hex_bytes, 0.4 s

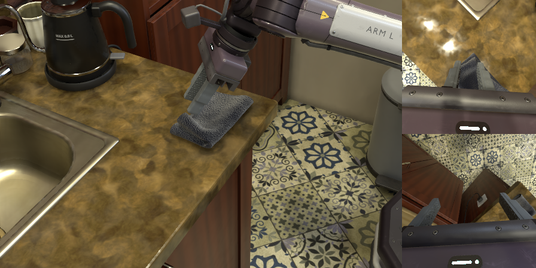R 119 442 1087, 0 100 0, 24 0 -97, 110. L -40 608 759, -52 85 -9, -17 0 99, 29. Camera 1490, -3 67 74, 100 5 0

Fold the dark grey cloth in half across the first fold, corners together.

7FF7FB80280080080000074D7EF94990887565BBD7
